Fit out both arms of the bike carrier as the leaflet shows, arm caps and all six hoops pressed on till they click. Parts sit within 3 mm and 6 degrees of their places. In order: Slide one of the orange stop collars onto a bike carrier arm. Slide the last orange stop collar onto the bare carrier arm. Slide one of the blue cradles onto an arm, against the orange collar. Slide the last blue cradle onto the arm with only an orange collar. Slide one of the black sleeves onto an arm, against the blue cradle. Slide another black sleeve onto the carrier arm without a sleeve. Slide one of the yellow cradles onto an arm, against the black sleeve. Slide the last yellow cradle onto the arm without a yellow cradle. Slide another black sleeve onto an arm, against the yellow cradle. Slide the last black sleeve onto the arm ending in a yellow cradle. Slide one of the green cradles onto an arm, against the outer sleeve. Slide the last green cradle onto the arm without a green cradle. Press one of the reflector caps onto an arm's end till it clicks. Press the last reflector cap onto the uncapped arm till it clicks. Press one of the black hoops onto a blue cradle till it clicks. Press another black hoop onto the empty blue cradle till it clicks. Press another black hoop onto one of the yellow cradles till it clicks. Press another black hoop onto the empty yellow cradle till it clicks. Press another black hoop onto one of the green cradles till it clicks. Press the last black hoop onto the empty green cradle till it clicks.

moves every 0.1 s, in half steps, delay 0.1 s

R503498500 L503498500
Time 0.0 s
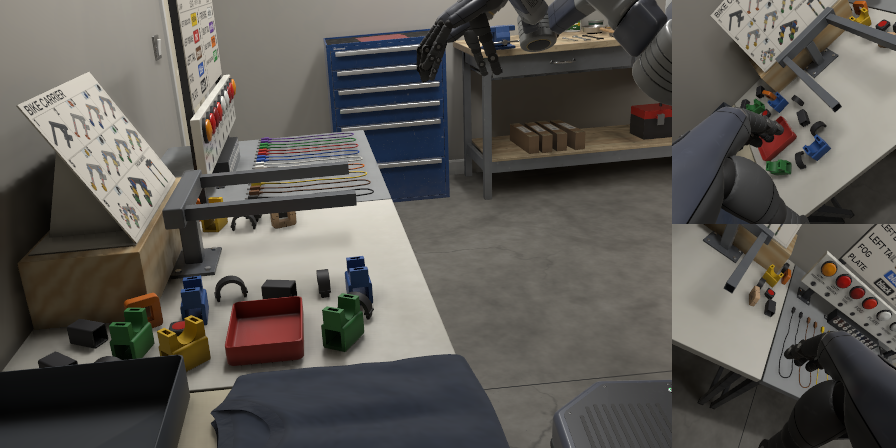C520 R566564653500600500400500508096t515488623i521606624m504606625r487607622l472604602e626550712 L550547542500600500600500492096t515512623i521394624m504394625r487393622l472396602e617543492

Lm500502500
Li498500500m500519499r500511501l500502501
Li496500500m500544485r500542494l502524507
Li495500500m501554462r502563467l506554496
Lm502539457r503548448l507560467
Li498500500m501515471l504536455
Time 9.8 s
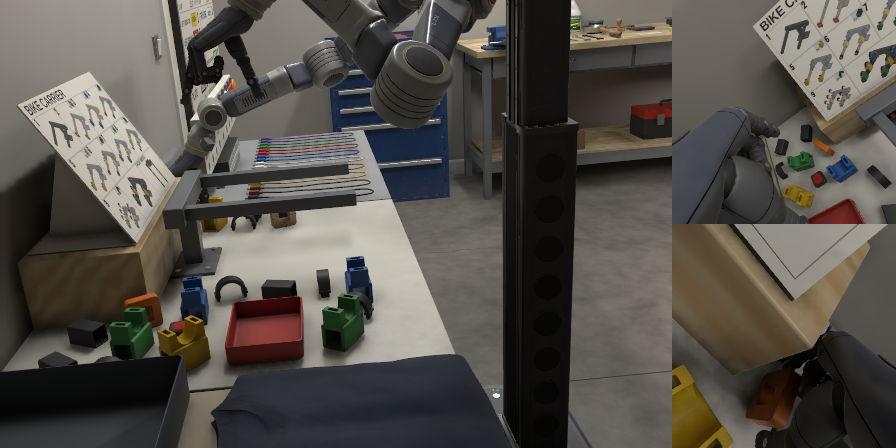C520 R399633660510599513403512479041t515508624i515585625m506543575r490540567l479539560e491557683 L452547529500600500600500506072t515512623i515394624m506456575r490460566l479461560e526543489

Rt500504500i500495500
Rt500504500i500495500
Rt500499500i500499500
Rt500508500i500491500m500500498r500500498l500500498
Rt501518498i502483498m500500497r500500497
Rt501524496i502478496m500500497r500500497l501500497
Ri502478496m500500497r500500497
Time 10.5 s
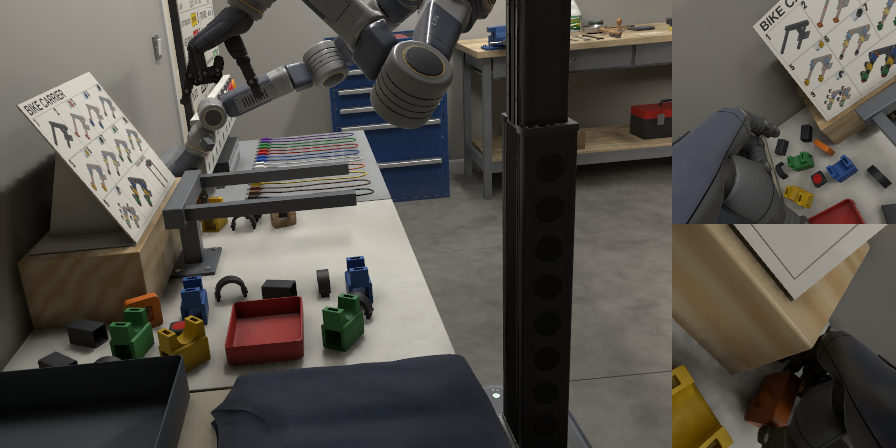C520 R399633660509599513403512479035t515512624i515580626m506544572r490540564l479539558e491557683 L452547529500600500600500506072t515512623i515394624m506456575r490460566l479461560e526543489

Rt501525496i502476496m500500497r500500497l501500497
Ri502476495m500500497r500500497
Rm500500497r500500497l500500498
Rm500500497r500500497l500500498
hold
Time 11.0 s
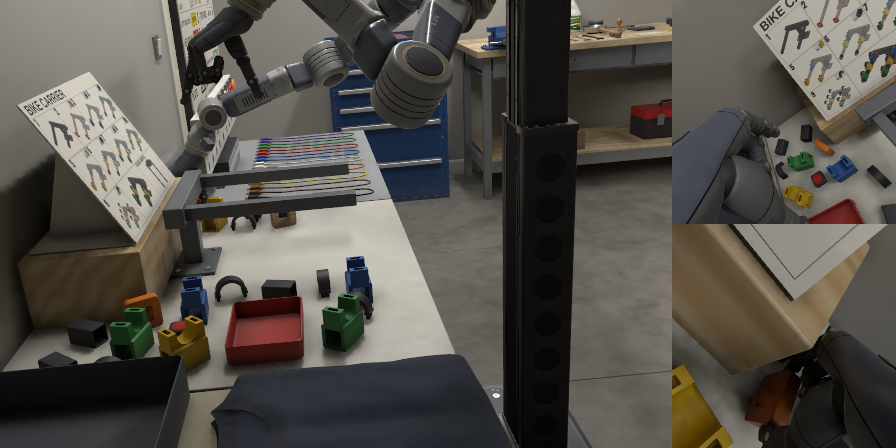C520 R399633660510599513403512479034t515512624i514580625m506544567r491540560l479539554e491557683 L452547529500600500600500506072t515512623i515394624m506456575r490460566l479461560e526543489

Rm500500497r500501498l500501498
hold
R503496500
R506482500m500501498r499501499l500501499
R508466500
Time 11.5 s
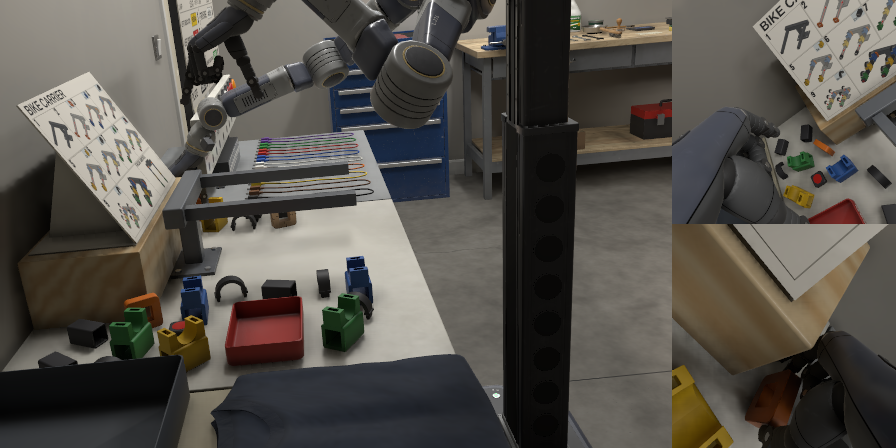C520 R399632660509599513403512479035t515512624i514580625m506544563r490541557l479541552e492557684 L452547529500600500600500506072t515512623i515394624m506456575r490460566l479461560e526543489

R517448498500494500500
R528434495500488500500r500501499l500501499e517490544
R544422494500484500500e524490552
R555414492499480499500e529492552
R563414491499476499500e531492548
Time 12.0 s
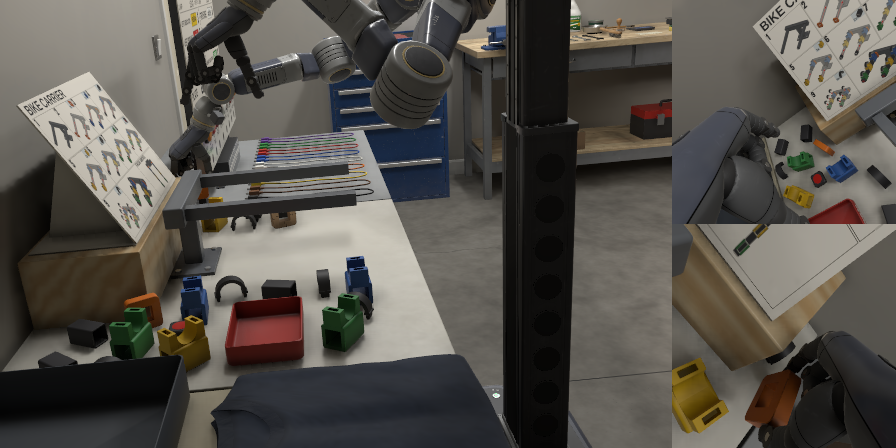C520 R408613658507599514406511467035t515512624i514580625m506545562r490542556l478542551e498556696 L452547529500600500600500506072t515512623i515394624m506456575r490460566l479461560e526543489

R567416490499472499500e531490545
R571416488500470497500e528486542
R574418486500470497500e524484538
R578424484499470499500e524484535
R583428483499470499500
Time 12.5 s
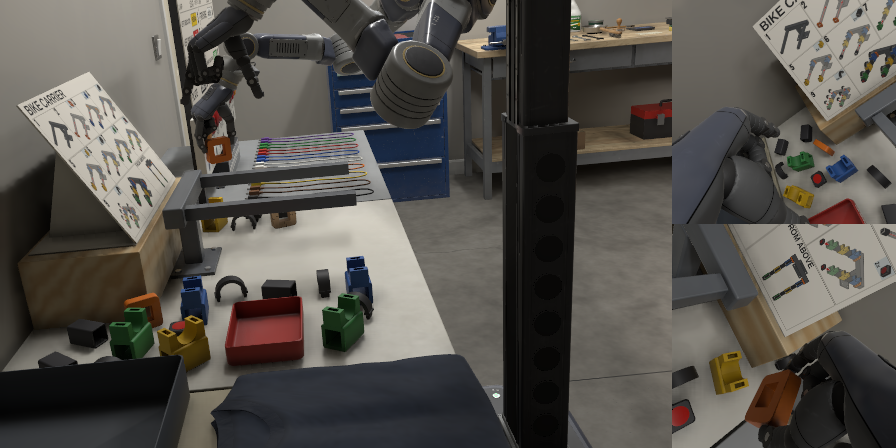C520 R427591655503599515418511443035t515512624i514580625m506545562r490542556l478542551e507553708 L452547529500600500600500506072t515512623i515394624m506456575r490460566l479461560e526543489

R586432480500468497500
R589438478500468497500
R593448476500468497500e523490522
R599456474499468499500e526492519
R600468469499468499500e525498515
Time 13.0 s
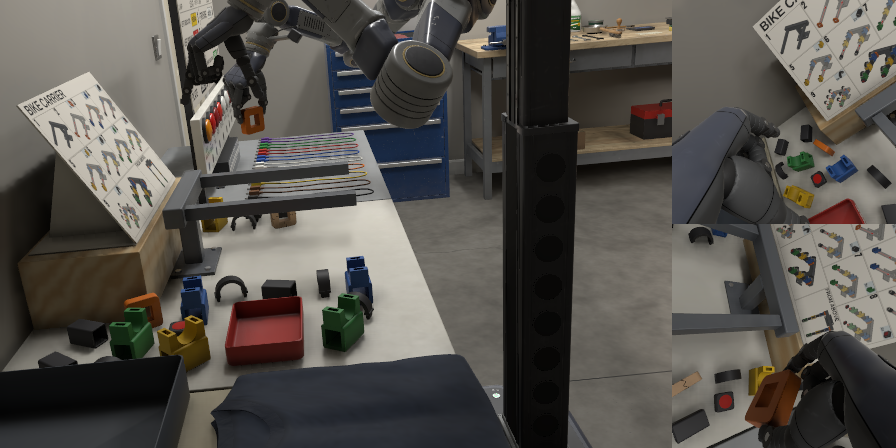C520 R451575649498599516438511422035t515512624i514580625m506545562r490542556l478542551e515551715 L452547529500600500600500506072t515512623i515394624m506456575r490460566l479461560e526543489

R603478467500468497500e522502512
R604488465500468497500
R603498464499468499500
R603510464499468499500
R603520464500468497500e528520498
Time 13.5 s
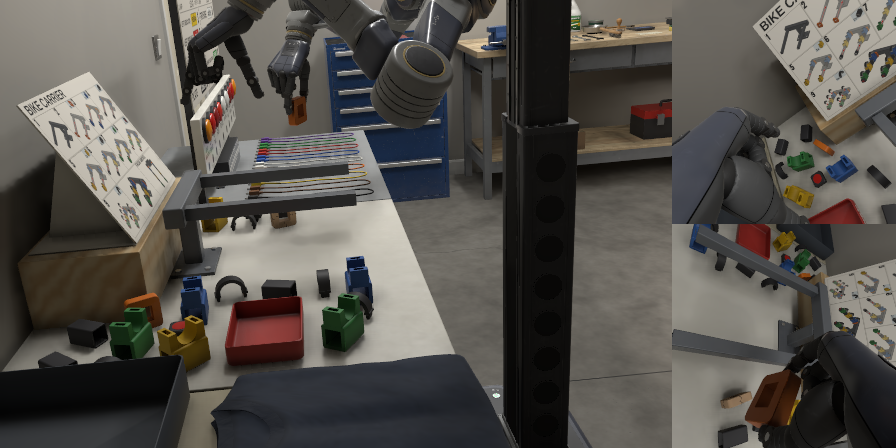C520 R479574639494599515464512407035t515512624i514580625m506545562r490542556l478542551e523554717 L452547529500600500600500506072t515512623i515394624m506456575r490460566l479461560e526543489

R597530464500470497500e530522497
R593540465499472499500e536526494
R587552468499472499500
R583560469499472499500
R575568469499474499500
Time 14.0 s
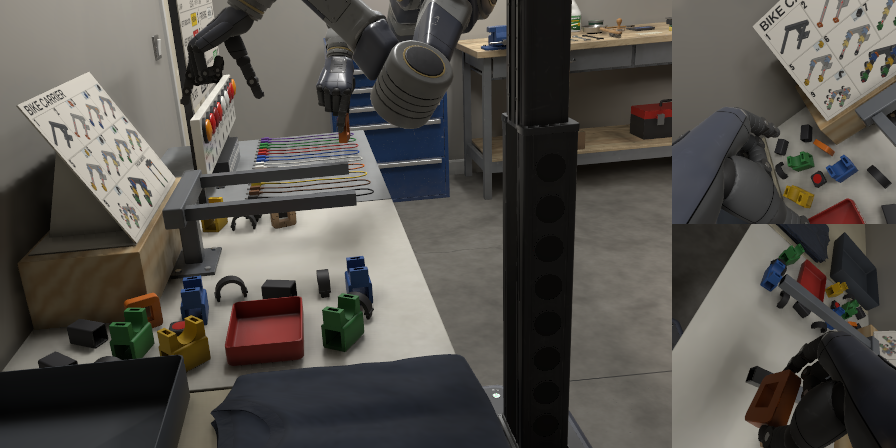C520 R503586630491599513491512401035t515512624i514580625m506545562r490542556l478542551e534561715 L452547529500600500600500506072t515512623i515394624m506456575r490460566l479461560e525543489

R562572467500478500500
R534566469500484500500
R501554475499490499500
R479532484499494499500
R472512493
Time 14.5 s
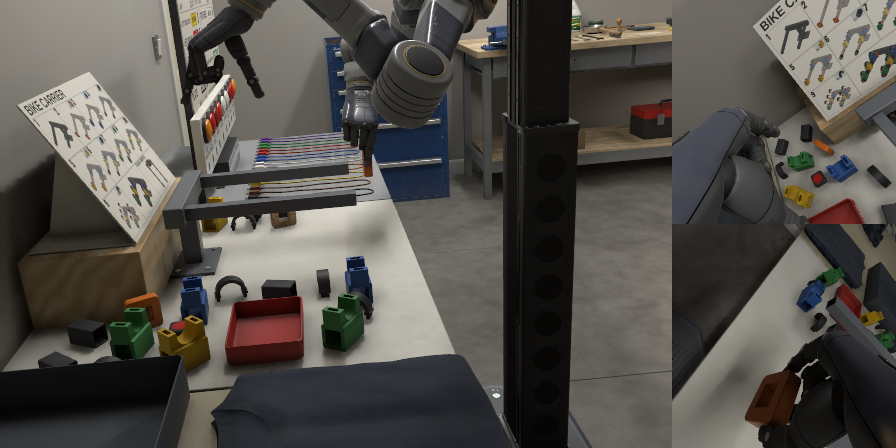C520 R509602622490599511505512401035t515512624i514580625m506545562r490542556l478542551e535564713 L452547529500600500600500506072t515512623i515394624m506456575r490460566l479461560e525543489

R483502499
R496500501
hold
hold
R494500500
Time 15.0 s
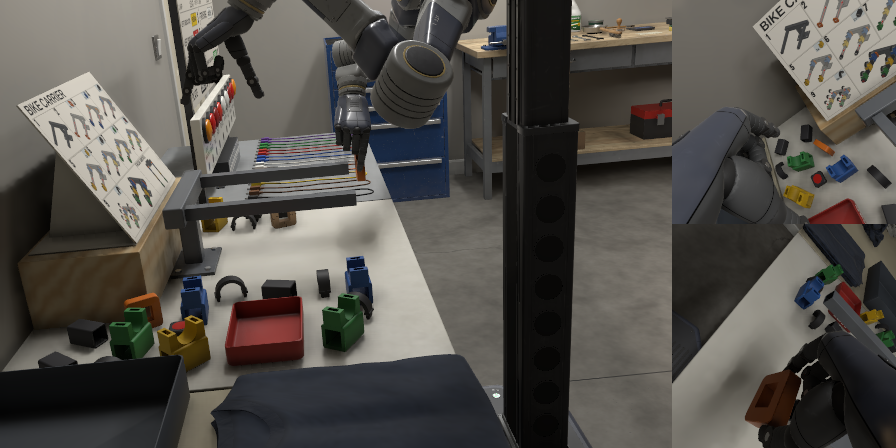C520 R506602622490599511505512401035t515512624i514580625m506545562r490542556l478542551e534565712 L452547529500600500600500506072t515512623i515394624m506456575r490460566l479461560e525543489

R487500498499500499500t500525496i503476496r500501500
R487500498
R489500500
R487500501
R486500500
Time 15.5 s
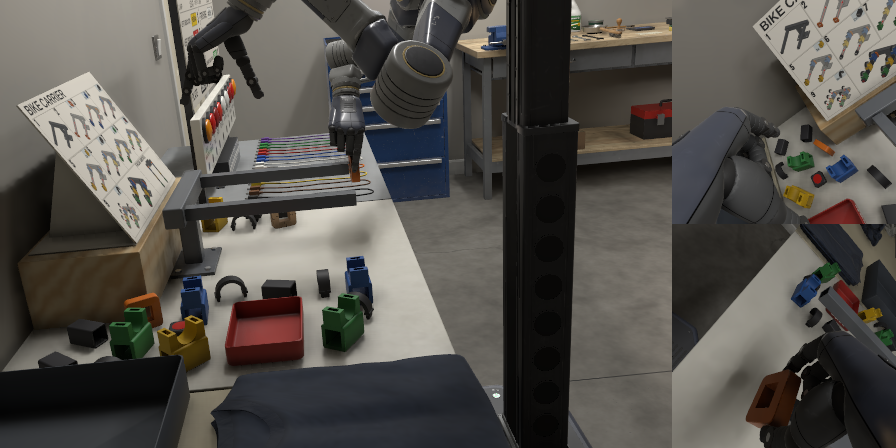C520 R502603622491599511505511401035t513513624i515580625m506545562r490543556l478542551e532565711 L452547529500600500600500506072t515512623i515394624m506456575r490460566l479461560e525543489

R489500500
R492500500
hold
R500498500
hold
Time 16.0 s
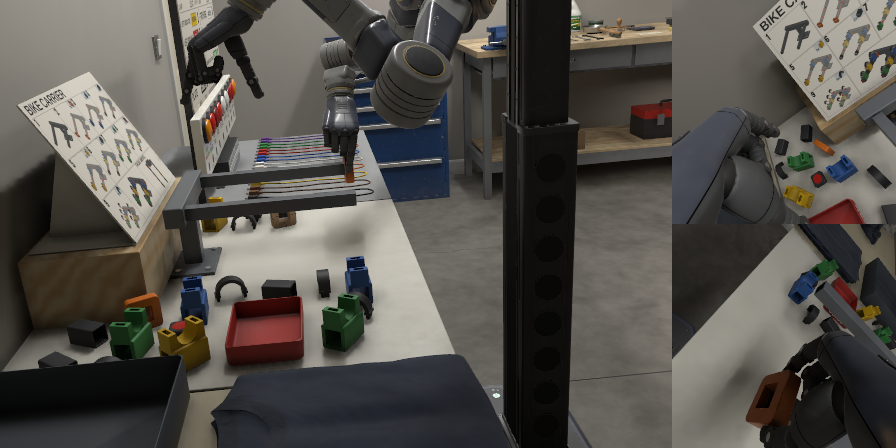C520 R500603621491599511505511401035t513512624i515580625m506545562r490543556l478542551e530565711 L452547529500600500600500506072t515512623i515394624m506456575r490460566l479461560e525543489

Rt503525496
R500500500
R487500501
R469498499
R443498498
R422500496
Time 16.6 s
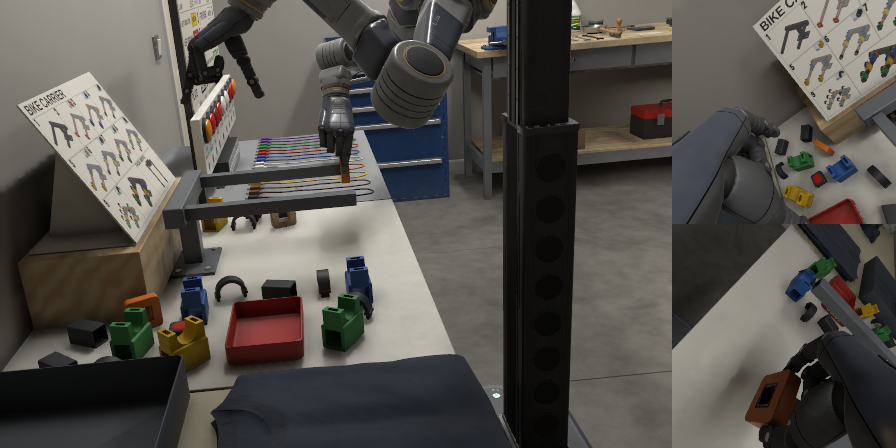C520 R495603621491599511505511401035t515512624i515580625m506545562r490543556l478542551e526566709 L452547529500600500600500506072t515512623i515394624m506456575r490460566l479461560e525543489

R414500496
R411500496
R410498497
R410498497
R411498496
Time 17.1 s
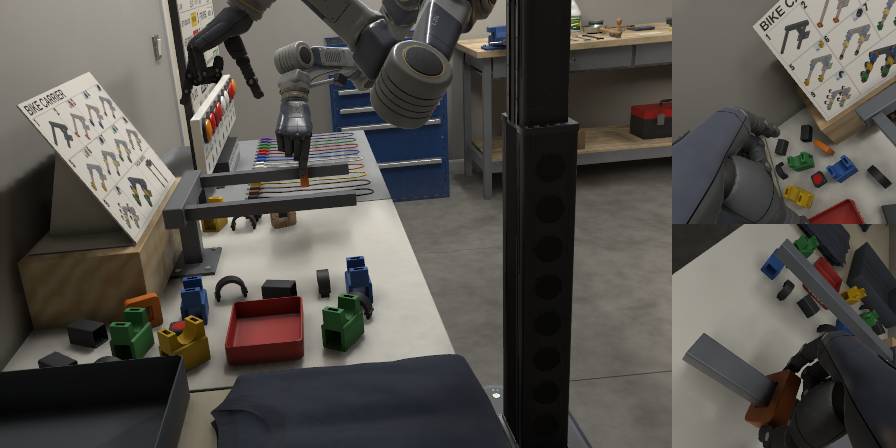C520 R470603620491599511505511401035t515512624i515580625m506545562r490543556l478542551e510562702 L452547529500600500600500506072t515512623i515394624m506456575r490460566l479461560e525543489

R411500496
R410500497
R411498496e445468467
R411498496e445466464
R410498497e449470457
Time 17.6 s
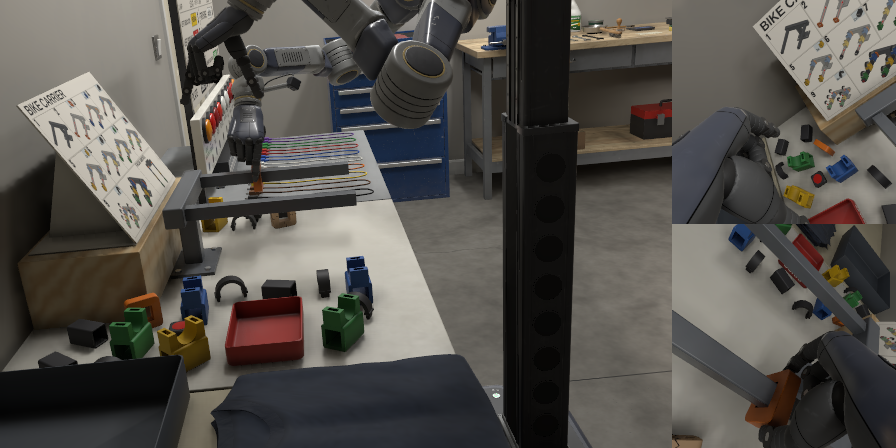C520 R444603618491599511505511401035t515512624i515580625m506545562r490543556l478542551e495555693 L452547529500600500600500506072t515512623i515394624m506456575r490460566l479461560e526543489

R414498496e452472452
R419498496e455470449
R441498498
R463498499
R477498499
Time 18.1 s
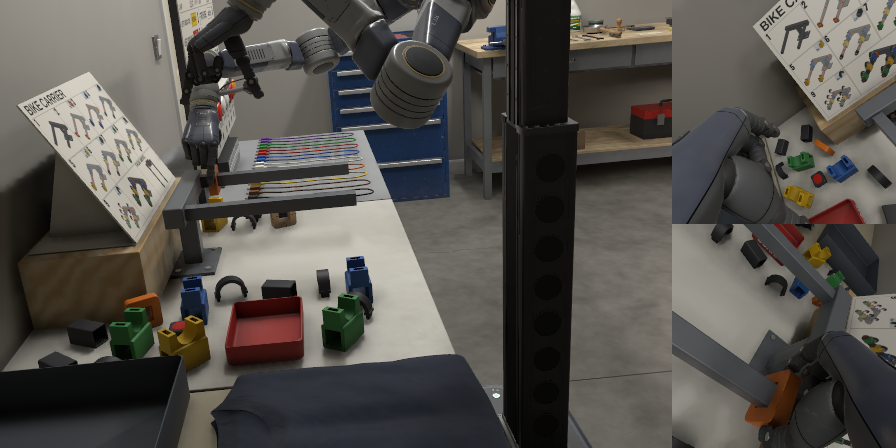C520 R423603617491599511505511401035t515512624i515580625m506545562r490543556l478542551e485548682 L452547529500600500600500506072t515512623i515394624m506456575r490460566l479461560e526543489

R486498500
hold
R499498501
hold
hold
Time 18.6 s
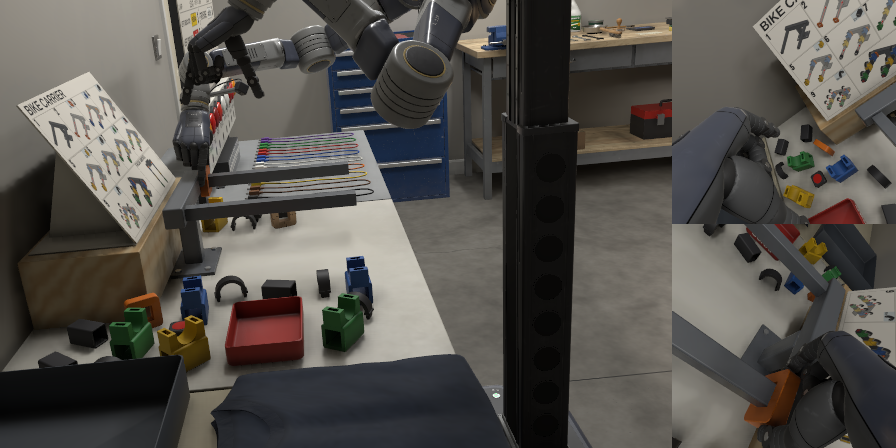C520 R420603617491599511505511401035t516512625i515580626m506545562r490543556l478542551e484548680 L452547529500600500600500506072t515512623i515394624m506456575r490460566l479461560e526543489

R504500502t500519497i502482497
R506500503t500506500i501494500
Rt500499500i500501500
R504498502t501498500i500502500
Rt501497500i500503500
Rt500496500i500504500
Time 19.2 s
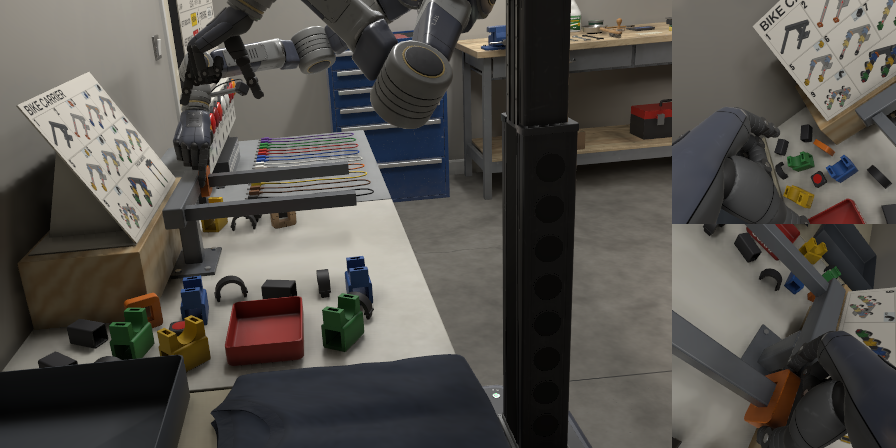C520 R421603617491599511505511401039t516510625i515582626m506545562r490543556l478542551e484548681 L452547529500600500600500506072t515512623i515394624m506456575r490460566l479461560e526543489

Rt500491500i500509500m500499505r500500503l500498504
Rt499493500m500499506r500499504l500499503
Rt499496500m500501507r500498507l501498505
R504492502m500500506l500500503
R506478500m500500505r500501503l500500503
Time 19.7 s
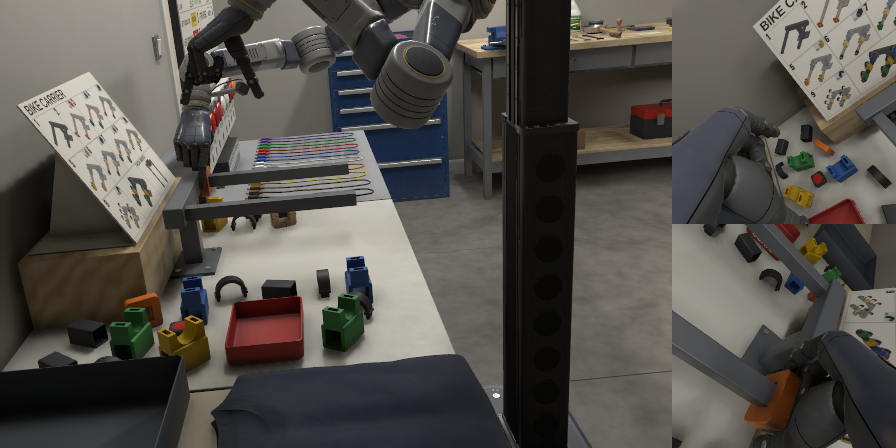C520 R421603617491599511505511401052t515501625i515591626m506544570r490541562l478540555e484548681 L452547529500600500600500506072t515512623i515394624m506456575r490460566l479461560e526543489

R508456503t500501500r500500502l500500502
R512432510m500500502
R520424528l500500501e500472535
R527432552r500499501l500500501
R531450572
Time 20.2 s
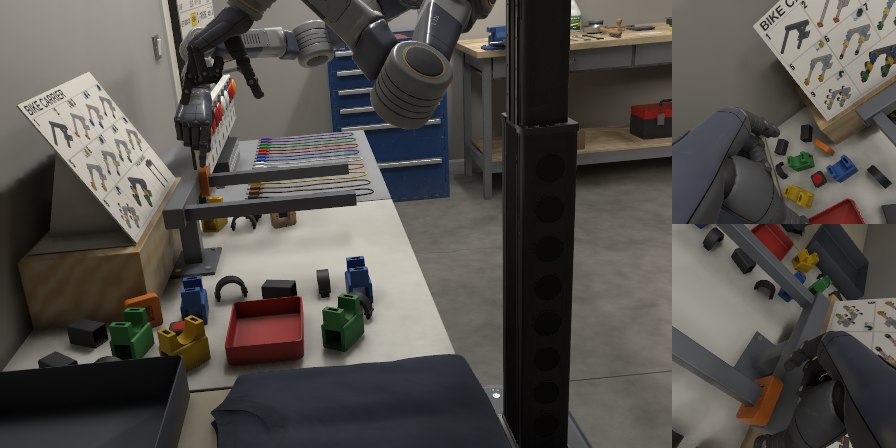C520 R424588621490599511505511401051t515502625i515591626m506544574r490541565l478540558e486543690 L452547529500600500600500506072t515512623i515394624m506456575r490460566l479461560e526543489

R534470583l501499501
R535488590e543506558
R536500592e549510555
R537510589e551514548
R535514585e550516541
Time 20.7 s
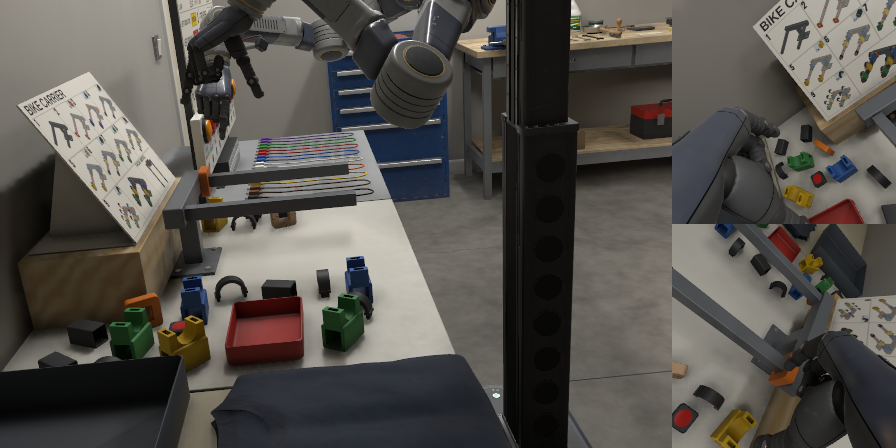C520 R433583644490599510505511401051t515502625i515591626m506544574r490540566l479539559e499546705 L452547529500600500600500506072t515512623i515394624m506456575r490460566l479461560e526543489

R530510570e540512531
R521506546e526506519
R512504524
R505502509
R501500501
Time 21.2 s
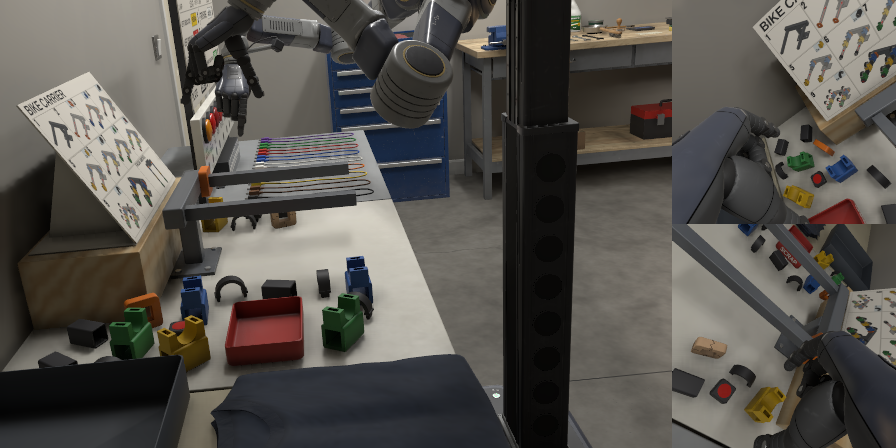C520 R439585658490599510505511401051t515502625i515591626m506544574r490540566l479539559e506548711 L452547529500600500600500506072t515512623i515394624m506456575r490460566l479461560e526543489

hold
hold
R503498500 B501503500
B503514500
B507528500
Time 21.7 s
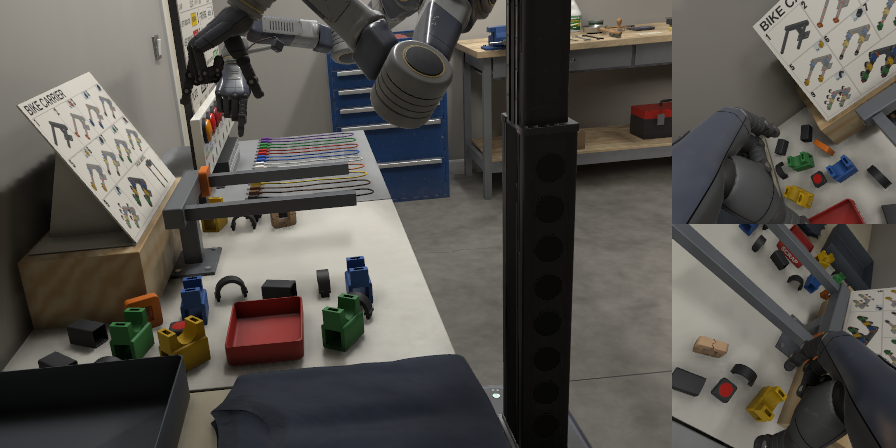C520 R438585658491599510505511401051t515502625i515591626m506544574r490540566l479539559e505548708 L452547529500600500600500506072t515512623i515394624m506456575r490460566l479461560e525543487

B510541500
B512549500
B513554500
B513555500
B512550499
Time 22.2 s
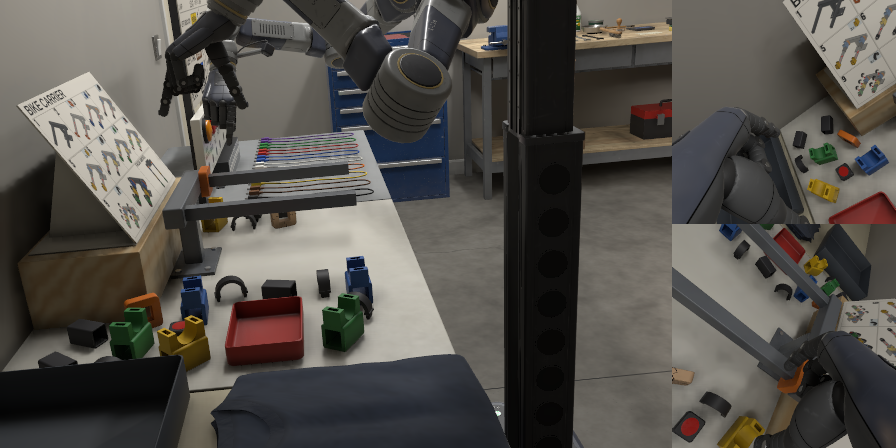C520 R434585631491599511505511401051t515502625i515591626m506544574r490540566l479539559e500548681 L447547502500600501600500506072t515512623i515394624m506456575r490460566l479461560e520543460

B510541499
L504496510 B507529500
B503515500
hold
hold
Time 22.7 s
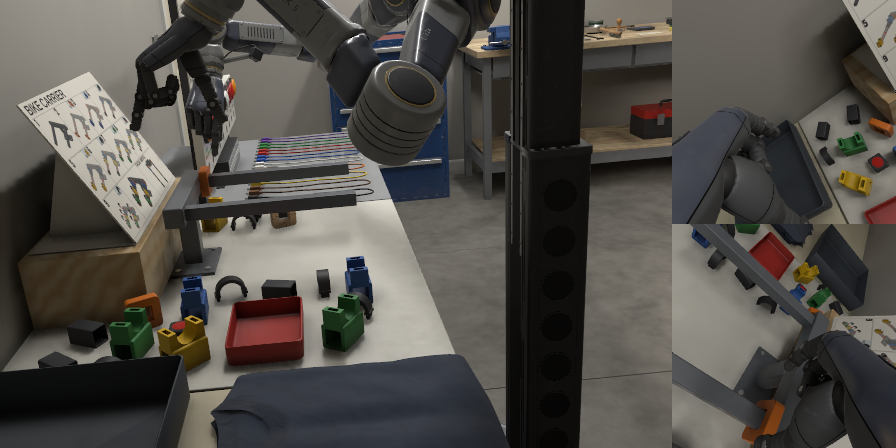C520 R431585614491599511505512401051t515502625i515591626m506544574r490540566l479539559e499548668 L444547485500600501600500505072t515512623i515394624m506456575r490460566l479461560e517542446

hold
hold
hold
hold
hold
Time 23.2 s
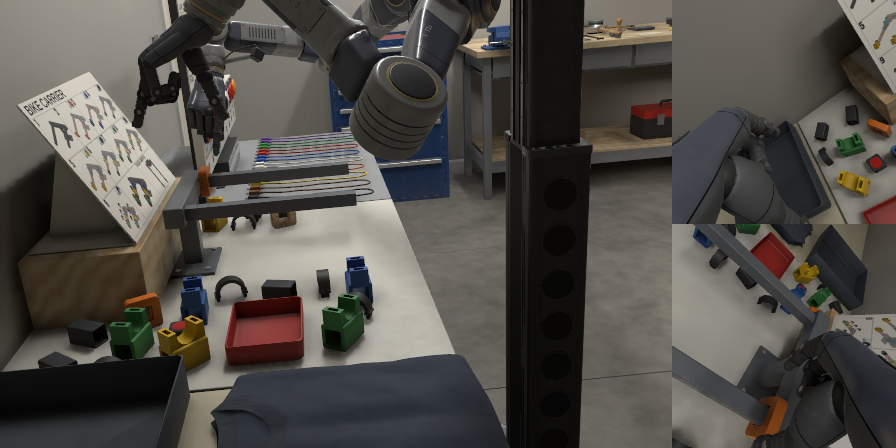C520 R431585616491599511505511401051t515502625i515591626m506544574r490540566l479539559e498548668 L444547487500600500600500506072t515512623i515394624m506456575r490460566l479461560e518543446

hold
hold
L503500503t500499500i500501500
L494512505500498500500t500491502i500509502
L485530514501496501500t500491501i500509501
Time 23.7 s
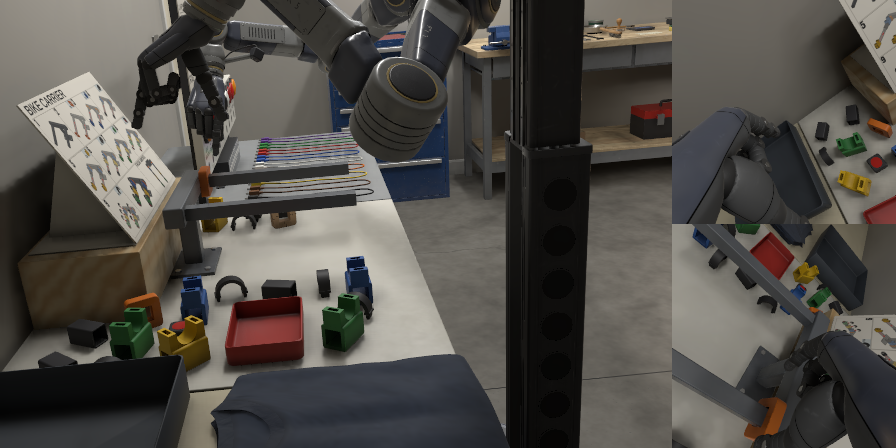C520 R431585616491599511505511401051t515502625i515591626m506544574r490540566l479539559e498548668 L444547487500600500600500506070t515511623i515396624m506456575r490460566l479461560e517543447

L474552525504492502500t500493501i500508501
L463572534504486502500t500495500i500505500
L458582540506484503500t500496500e485540531
L456586541506484503500t500494501i500507501m500500499e485540533
L456588541506482503500t500498500i500501500e483540538
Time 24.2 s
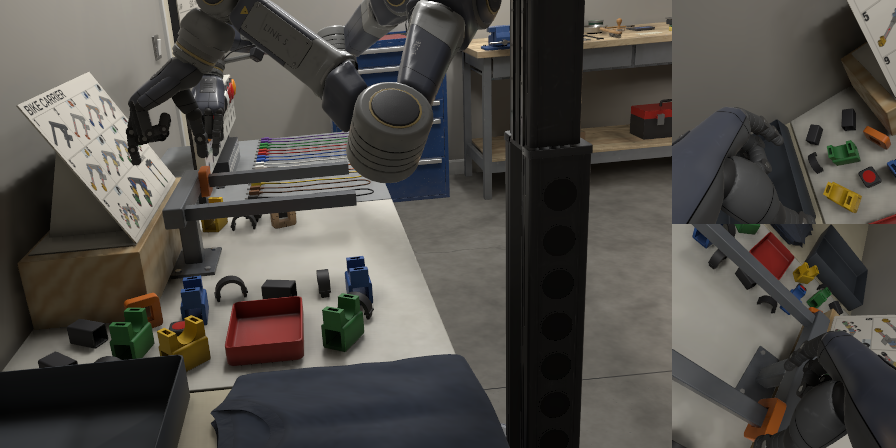C520 R431585616491599511505511401051t515502625i515591626m506544574r490540566l479539559e498548668 L435565495499600504599500516053t515500625i515408625m506456575r490460566l479461560e514553454

L457588542506480503500t500496500i500505500e483538540
L458586540507480504500t500491500i500510500m500500497r500500497l500500497e483536543
L458586540507480504500t500502500i500497500m500500501r499500500l499500500e481534545
L458588540506480503500r500500501l500500501e480530546
L458588540506482503500m500500502e479526547
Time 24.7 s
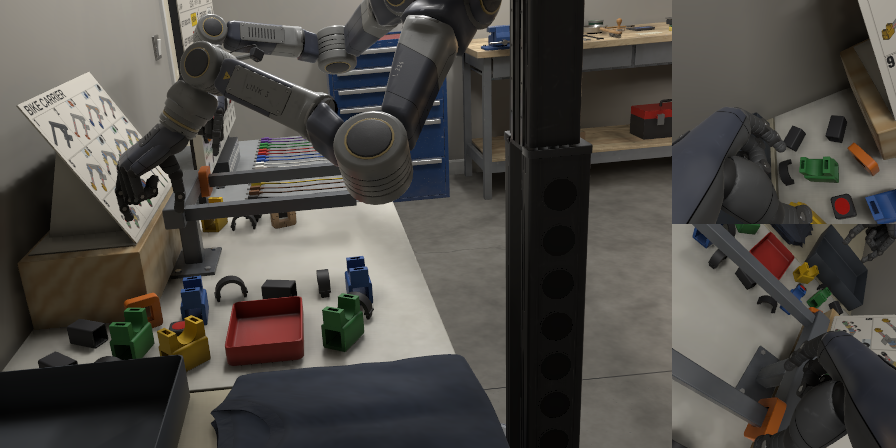C520 R431585616491599511505511401051t515502625i515591626m506544574r490540566l479539559e498548668 L422590507496599510594501534046t515495625i515412626m506456573r490460565l478461559e509563466

L458590540507482504500e476522547
L458590537507482504500
L465590533506484503500
L472586529506486503500
L482568519
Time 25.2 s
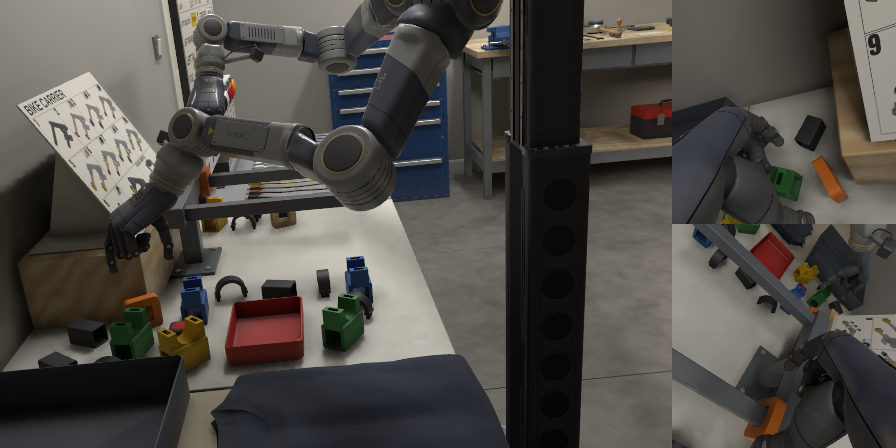C520 R431585616491599511505511401051t515502625i515591626m506544574r490540566l479539559e498548668 L411615517493599514588500548052t515499625i515408626m506456574r490460566l479461560e503568479

L491542508
L499520501
hold
hold
hold
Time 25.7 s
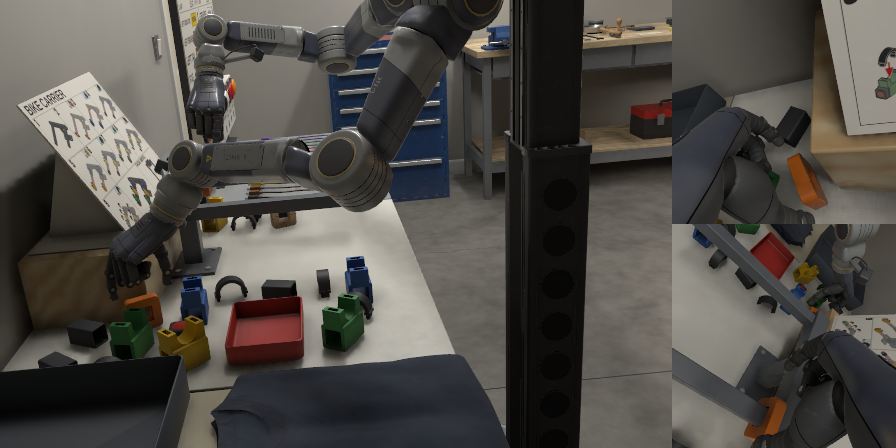C520 R431585616491599511505511401051t515502625i515591626m506544574r490540566l479539559e498548668 L409623519491598515587500550052t515499625i515408626m506456574r490460566l479461560e503569481

hold
Le493492498
L503496497
hold
hold
hold
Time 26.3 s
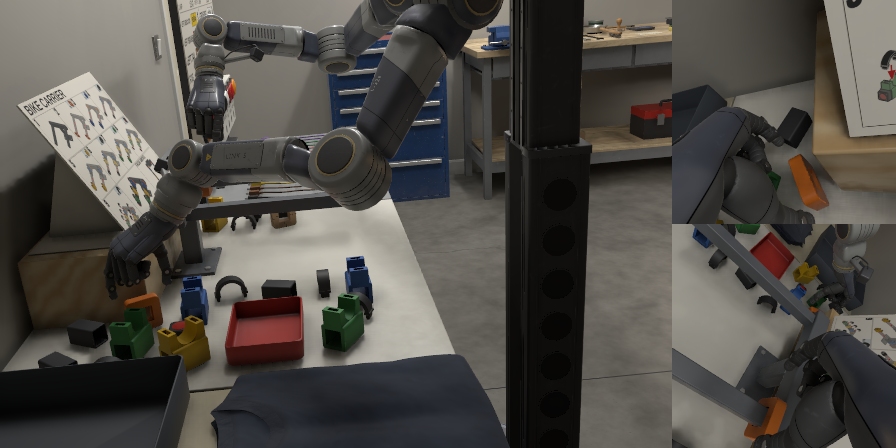C520 R431585616491599511505511401051t515502625i515591626m506544574r490540566l479539559e498548668 L409623519491598515587500550052t515499625i515408626m506456574r490460566l479461560e503569481

L501510501t500498500i500503500
L499522501i500504500
L498530504t500498500
L497532506t500498500i500504500
L498530504500498500500t500498500i500504500
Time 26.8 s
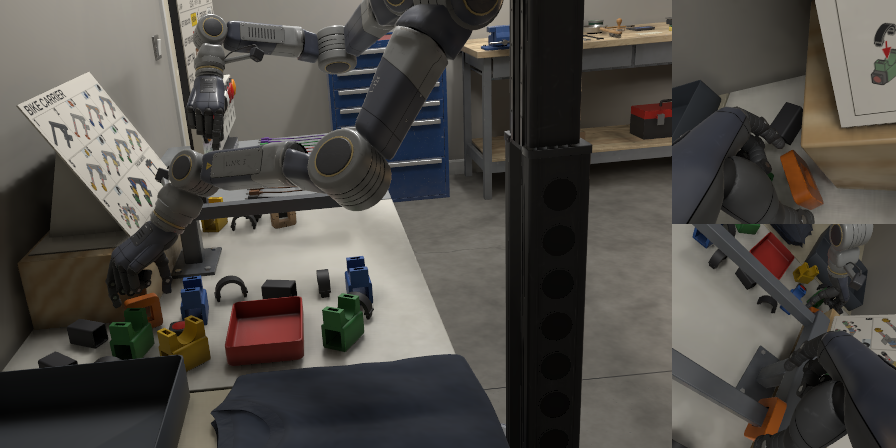C520 R431585616491599511505511401051t515502625i515591626m506544574r490540566l479539559e498548668 L408629520491598515587500550047t515496625i515412626m506456574r490460566l479461560e502569483

L500524503t500498500i500504500
L503512500t500497500i500504500
Li500504500
Li500504500
L501500499t500498500i500504500
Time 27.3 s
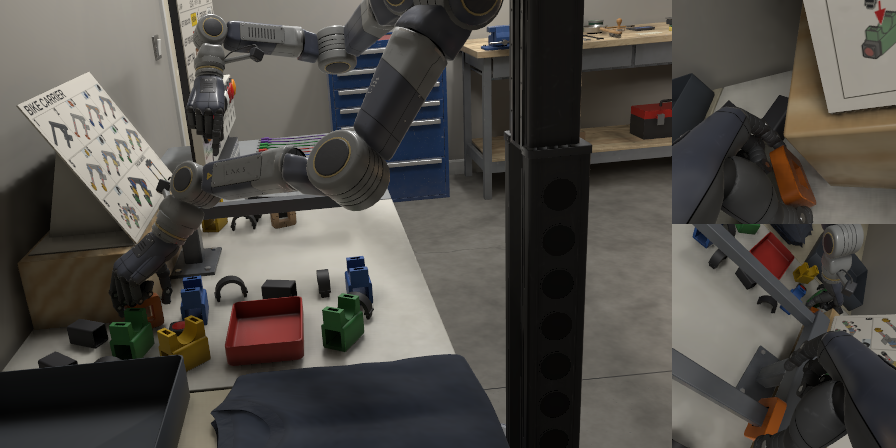C520 R431585616491599511505511401051t515502625i515591626m506544574r490540566l479539559e498548668 L408632520491598515586500551041t515493625i515419626m506456574r490460566l479461560e502570484

Lt500498500i500505500
Lt500498500i500505500
Lt500501500i500501500
Lt500492500i500508499m500500499r500500499l500500499
L503496500t500482499i501516497m500500497r500500497l500500497
L504482499t501476497i502522495
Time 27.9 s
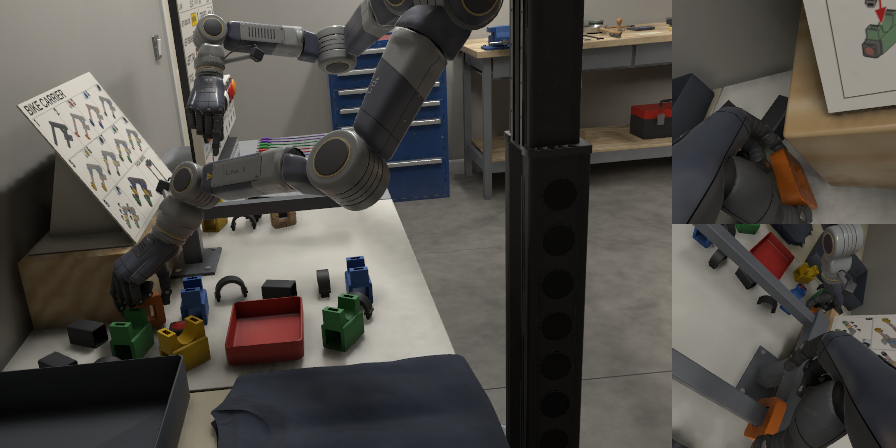C520 R431585616491599511505511401051t515502625i515591626m506544574r490540566l479539559e498548668 L408633521491599515586500551037t515491625i515423625m506456573r490460565l479461558e502570485

L507462499500502500500m500500497r500500497l501500497
L517434503500512500500t502475496i503524494m500500497r500500497e505490470
L530412505500524500500m500500497r500500497l501499498e511488457
L541406508500532500500t501476497m500500497r500500497l500499498e520488454
L549408512500536500500e521488455
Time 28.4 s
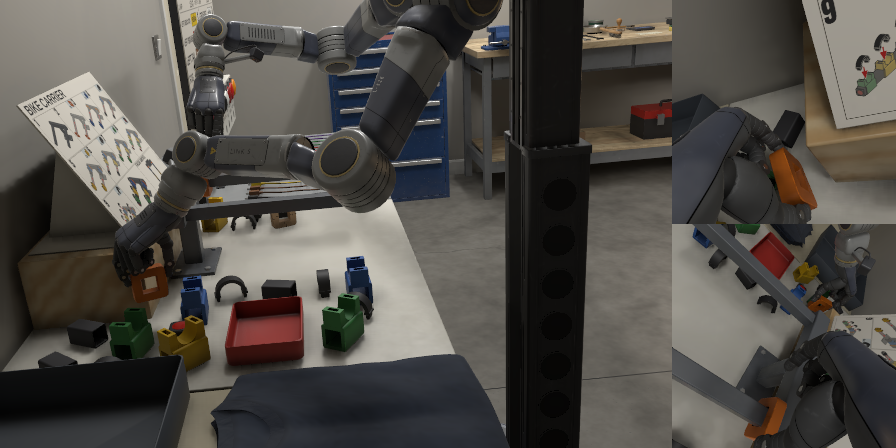C520 R431585616491599510505511401051t515502625i515591626m506544574r490540566l479539559e498548668 L413614522493598516593500537036t515490625i515424625m506456568r491460560l479460554e506568476

L555416512500538500500i503523495m500500497r500499497l500500498e523486457
L560426512500540500500e523486460
L567438514501540499500m500500497l500499498e525488463
L572448515500540497500r499499499e528490466
L576458514500538497500e532492470
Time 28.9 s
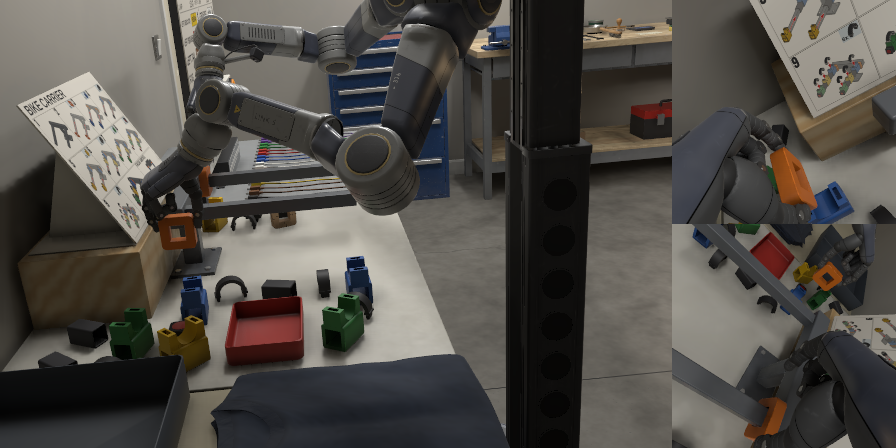C520 R431585616491599510505511401051t515502625i515591626m506544574r490540566l479539559e498548668 L430596526499599517600501502036t515490625i516424625m506456564r490459557l479459552e514566465

L579466514501538499500m500499499r499499499l500499499e538494470
L582476514500540500500e541496473
L583484513500540500500e542496475
L583490513501538499500t502476497r500498499e542496477
L583492513501538499500
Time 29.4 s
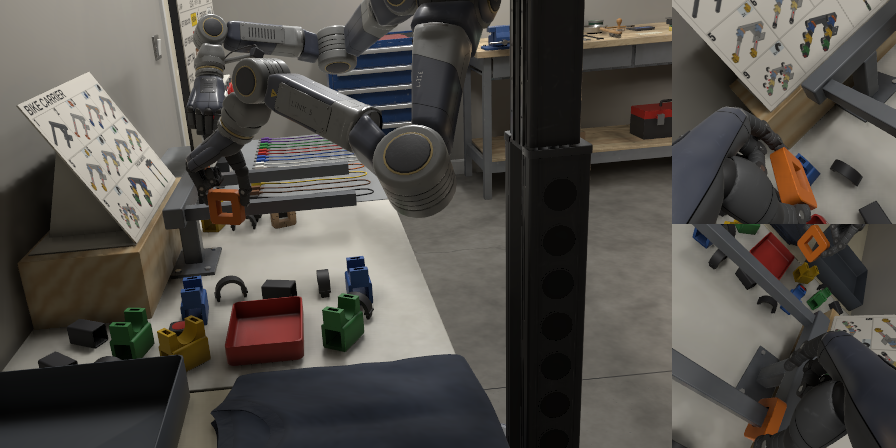C520 R431585616491599510505511401051t515502625i515591626m506544574r490540566l479539559e498548668 L452590529505599516594501466036t515490625i516424625m506455563r490458556l478458551e526565458

L582496514500538497500
L582500514500540497500
L583502516500540500500
L583502518500538500500e535488484
L581504523501538499500
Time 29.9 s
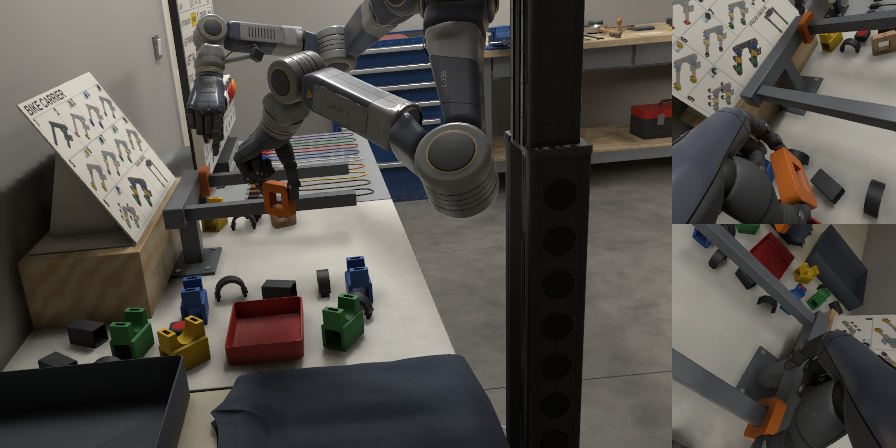C520 R431585616491599511505511401051t515502625i515591626m506544574r490540566l479539559e498548668 L474589533510599513576501435036t515490625i516424625m506455563r490457556l478458551e538564454

L580506524501538499500
L580508530499538499500
L581510534499538499500
L578512539501538499500
L576514547501538499500t503476497
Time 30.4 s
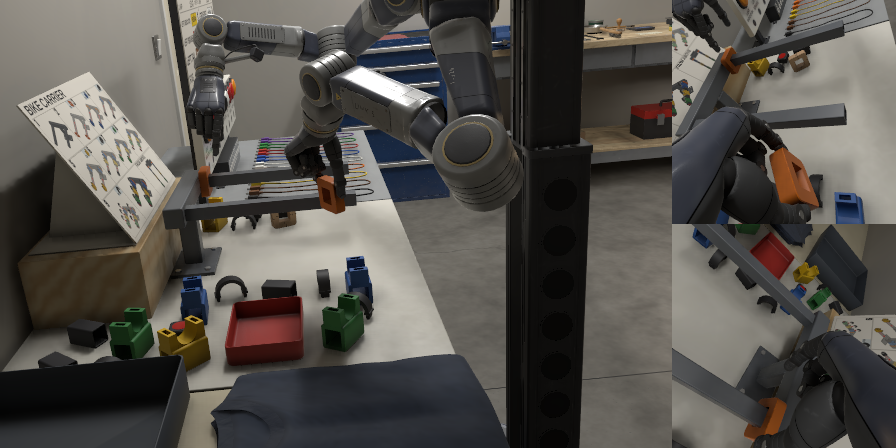C520 R431585616491599511505511401051t515502625i515591626m506544574r490540566l479539559e498548668 L496592542515598509548501412036t515491625i516424625m506455563r490457556l478458551e541562452

L574518556500538500500
L569520565500536500500
L564524574501536499500
L554528578500536500500
L526528574500528500500
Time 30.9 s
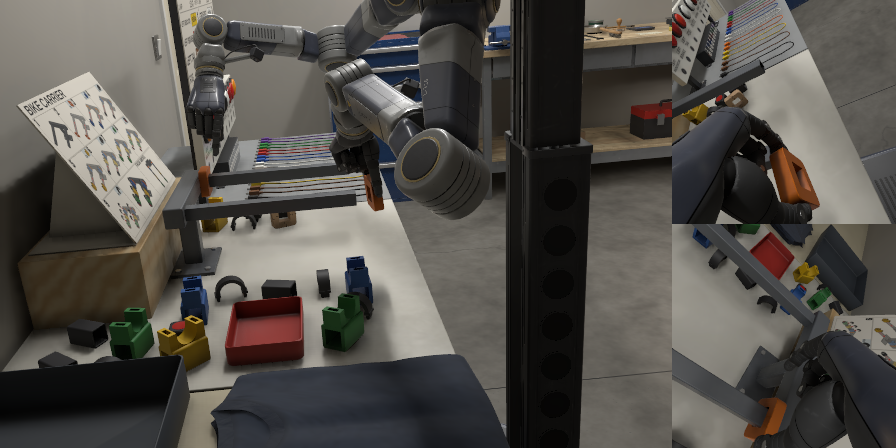C520 R431585616491599511505511401051t515502625i515591626m506544574r490540566l479539559e498548668 L513599560517598503514500401036t516491625i516424625m506455563r490457556l478458551e527568461

L496522561500518500500
L478512535
L471504510
L480500499503500500500
hold
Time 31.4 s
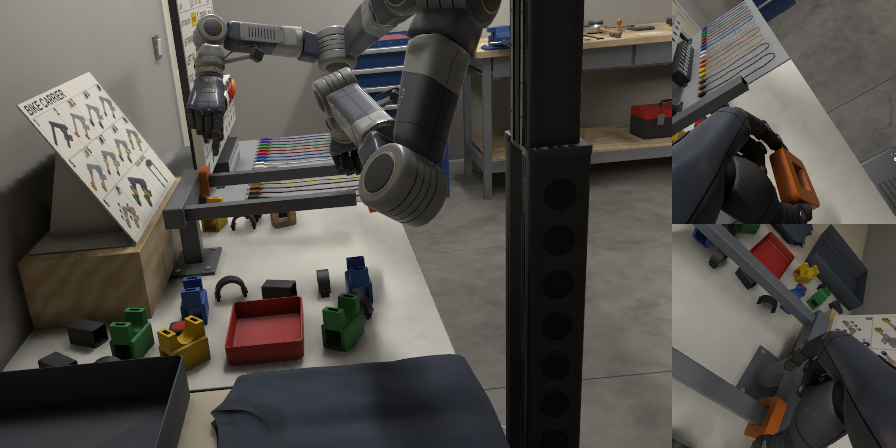C520 R431585616491599511505511401051t515502625i515591626m506544574r490540566l479539559e498548668 L509602569518598501506500400036t516491625i516424625m506455563r490457556l478458551e520573471

hold
hold
hold
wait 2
L504500499
hold
